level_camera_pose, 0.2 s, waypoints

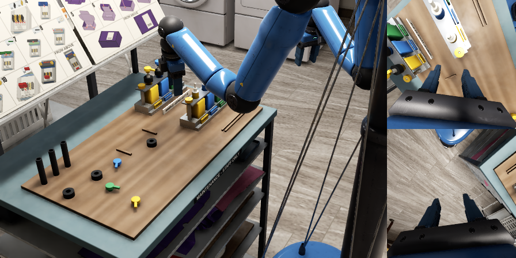R 387 776 1670, -6 99 15, -92 0 -40, 53. L -82 764 1464, 1 98 18, 30 17 -94, 50. Base. Camera 941, -2 54 84, 100 3 0
R597694668494599515408500460053 L479691616501598518530517406050 B500500500

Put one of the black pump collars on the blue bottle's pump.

L473699608500599512565509424050
